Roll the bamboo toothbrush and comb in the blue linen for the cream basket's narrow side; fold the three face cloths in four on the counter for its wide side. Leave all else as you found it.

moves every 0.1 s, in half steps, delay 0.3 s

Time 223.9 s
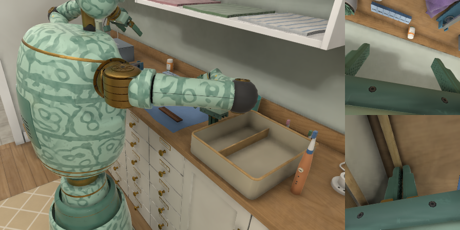C530 R550652474506599491439511579005e552580409 L460578580549570553426501567110e372564582

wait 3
R499500502497500497510
R499496502496500494518
R499496502494500494500
R500498500493500496500
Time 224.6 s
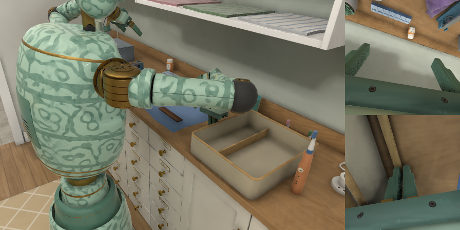C530 R550652474507599490439512578015e553580410 L460578580549570553426501567110e372564582

R501502498
R500504500498500499500
R498508499
R498510499
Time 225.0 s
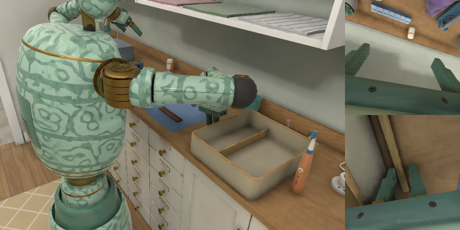C530 R551651474510598486440517578023e553578412 L460578580549570553426501567110e372564582

R500510500
R500508500
R500508500
hold
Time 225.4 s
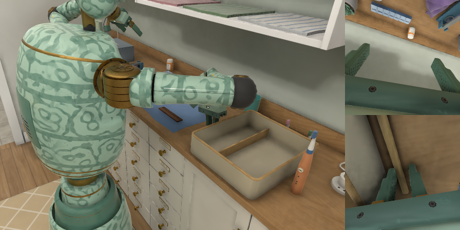C530 R550652474510598485440518578023e553579413 L460578580549570553426501567110e372564582

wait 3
R500496500502498501500
R499486497504498501500
R491486489503498503500
R483492482
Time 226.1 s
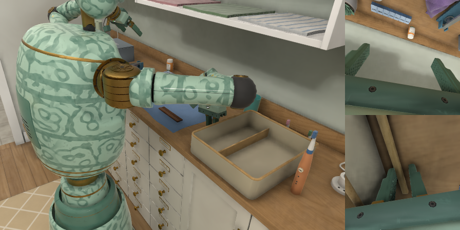C530 R550652474510598485439518577023e553579413 L460578580549570552426501567110e372564582

R482500477500500500500
R482506477
R490508486
R496508494
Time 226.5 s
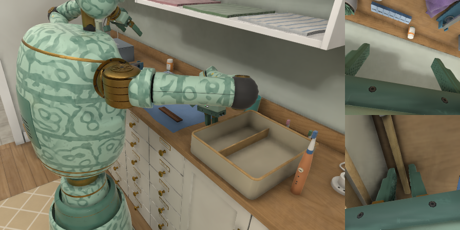C530 R548650471509599487438516577023e552578409 L460578580549570553426501567110e372564582

R498506499
hold
hold
R500504500
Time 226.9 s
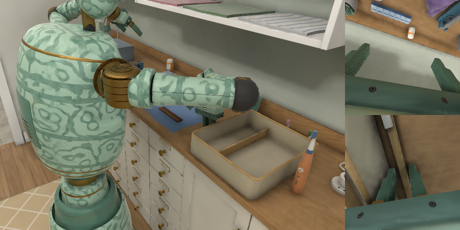C530 R546651469509599487439516577023e552578407 L460578580549570553426501567110e372564582

R500506500
R500508500
R500508500
R498508499
R498508499
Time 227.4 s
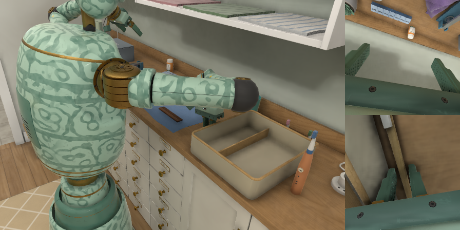C530 R546652469509599487439516577023e552579407 L460578580549570553426501567110e372564582

hold
R501506498
hold
hold
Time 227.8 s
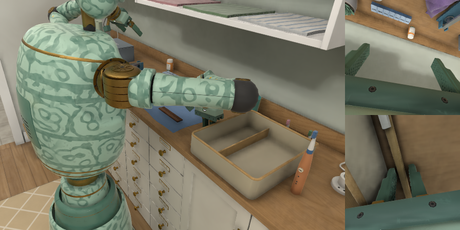C530 R546653469509599487439516577023e552579408 L460578580549570553426501567110e372564582

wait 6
R500502500500500500496
hold
R498502499500500500496
R497502501
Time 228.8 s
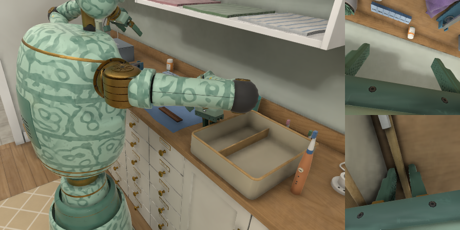C530 R546653469509599487438516577019e552579408 L460578580549570553426501567110e372564582

R500502500500500500496
R500502500
R500504500500500500497
hold
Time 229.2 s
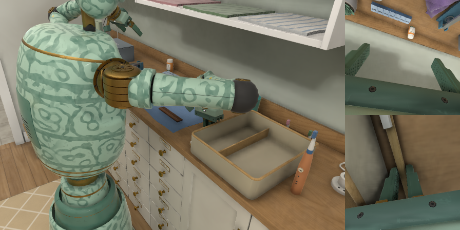C530 R546653469509599487438516577013e552579408 L460578580549570553426501567110e372564582

R500502500500500500497
R498502499500500500497
R498502499500500500497
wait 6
R499482502
R497462503
R494458506502502501500
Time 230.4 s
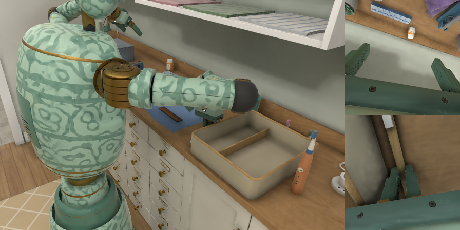C530 R546653469509599487439516577012e552579408 L460578580549570553426501567110e372564582

R490462511
R482470522502508501500
R472474533504514501500
R462478545506518502500
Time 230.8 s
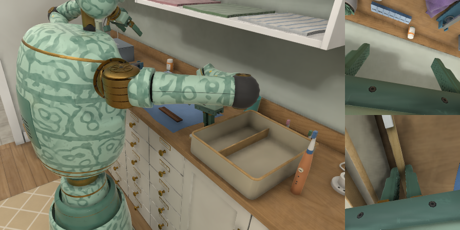C530 R545645471509599488439515578012e552575408 L460578580549570553426501567110e372564582

R458480552508518502500
R459488548508520502500
R464496541506524502500
R468500534506526502500
